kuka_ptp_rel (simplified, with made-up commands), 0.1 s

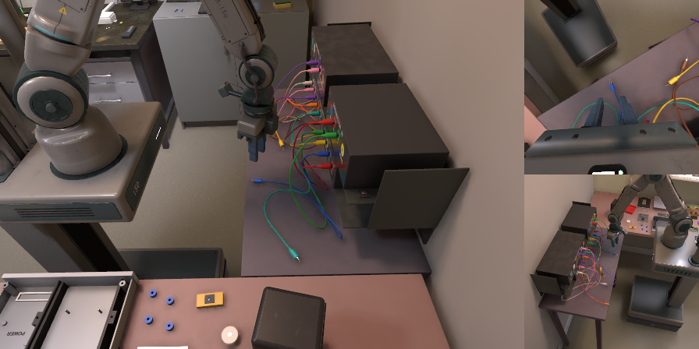R joints -21 31 -15 127 19 28 17, 434 62 911, -7 1 -100, 42 91 -2, 29. Torso joints 580. Base. Camera 476 -540 1427, -4 71 -70, 100 1 -4

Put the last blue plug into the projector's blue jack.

PTP_REL {A1 1.91, A2 2.87, A3 2.32, A4 -0.60, A5 -1.04, A6 -2.03, A7 -4.65}
